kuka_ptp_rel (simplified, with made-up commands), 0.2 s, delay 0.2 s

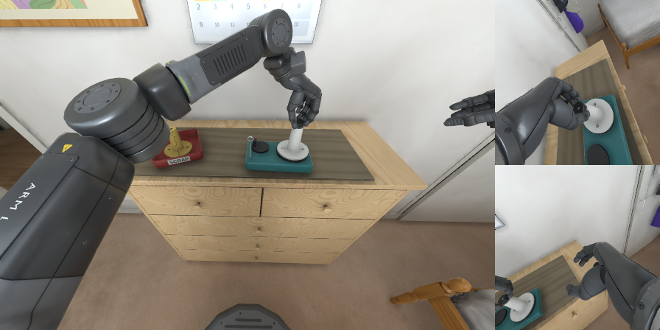R joints 118 94 -69 124 -100 75 -84, 435 -391 251, 57 51 -64, 67 -74 0, 50, tips 15 14 124, 24 79 125, 6 79 125, -10 40 66, -21 39 59. L joints 113 -3 -82 48 111 -70 -22, 568 -142 161, 0 0 -100, -27 96 0, 21, tips 25 -29 124, 20 -66 126, 3 -64 125, -13 -60 121, -27 -62 110. Torso joints 209. Base. Camera 144 -2 398, 72 1 -69, 1 -100 0

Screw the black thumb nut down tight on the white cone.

R: PTP_REL {A1 0.01, A2 0.05, A3 0.00, A4 0.01, A5 0.03, A6 -0.01, A7 -0.02}
R: GRIP(50.1)
L: PTP_REL {A1 1.64, A2 -0.24, A3 0.84, A4 -0.94, A5 -0.08, A6 -1.32, A7 1.29}
L: GRIP(42.4)
L: SET_thumb({thumb_x -5.6, thumb_y 11.9, thumb_z 0.0})
L: SET_index({index_x 0.0, index_y -9.9, index_z 0.0})
L: SET_middle({middle_x -0.2, middle_y -12.2, middle_z 0.2})
L: SET_ring({ring_x 0.0, ring_y -10.7, ring_z 0.0})
L: SET_little({little_x 0.0, little_y -13.8, little_z 0.0})
